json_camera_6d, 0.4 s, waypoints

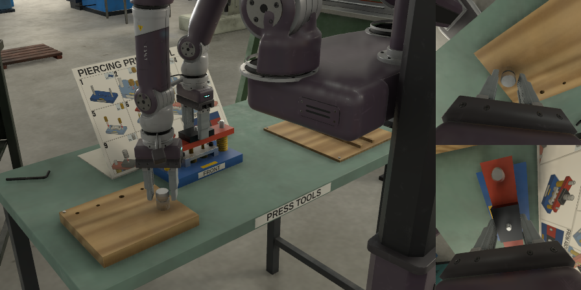R -57 -37 1313, 1 91 42, -65 -31 70, 50. L -122 105 1110, 3 91 42, -100 0 6, 42. Base. Camera 594, -2 -91 -42
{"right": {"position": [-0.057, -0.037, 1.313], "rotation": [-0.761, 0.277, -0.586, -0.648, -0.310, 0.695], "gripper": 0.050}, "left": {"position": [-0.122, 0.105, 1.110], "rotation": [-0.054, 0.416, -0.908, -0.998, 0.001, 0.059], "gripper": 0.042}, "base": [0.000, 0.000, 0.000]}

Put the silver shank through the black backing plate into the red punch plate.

{"right": {"position": [-0.057, -0.038, 1.313], "rotation": [-0.761, 0.277, -0.586, -0.648, -0.311, 0.695], "gripper": 0.040}, "left": {"position": [-0.122, 0.105, 1.109], "rotation": [-0.053, 0.416, -0.908, -0.998, 0.002, 0.060], "gripper": 0.000}, "base": [0.000, 0.000, 0.000]}
